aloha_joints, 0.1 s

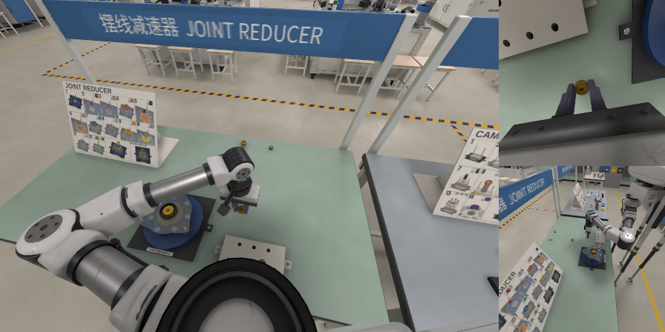R joints -64 83 94 139 98 92 -52, 559 -31 851, 0 0 -100, 37 93 0, 25. Torso joints 629. Base. Head -9 49. Camera 247 -12 1418, 65 -10 -75, -15 -99 0
[-1.125, 1.452, 1.643, 2.418, 1.707, 1.607, -0.916, 0.22, 0.629, 0.000, 0.000, 0.000, -0.149, 0.849]

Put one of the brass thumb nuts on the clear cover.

[-1.218, 1.450, 1.613, 2.447, 1.684, 1.633, -1.137, 0.00, 0.629, 0.000, 0.000, 0.000, -0.149, 0.849]
